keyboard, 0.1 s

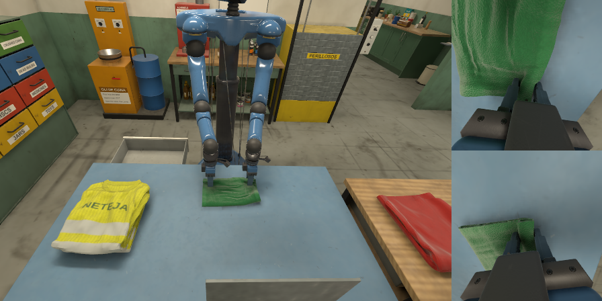R -44 871 761, 0 99 -14, -4 14 99, 33. L 170 872 778, 0 99 -14, -4 14 99, 33. Base. Camera 1690, 3 65 76, 100 -5 0

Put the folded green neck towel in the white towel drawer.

R> s2 x3 L> s2 x5
